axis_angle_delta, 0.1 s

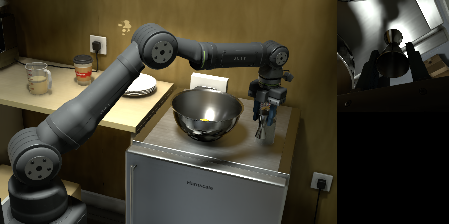R 527 -517 992, 0 1 -100, -35 -94 0, 42. Camera -786 -619 1652, 85 27 -45, 33 -94 4

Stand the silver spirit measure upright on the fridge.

position: -0.1 -0.6 -4.2; rotation: -0.96 -0.29 -0.03 0.2; gripper: 2.8
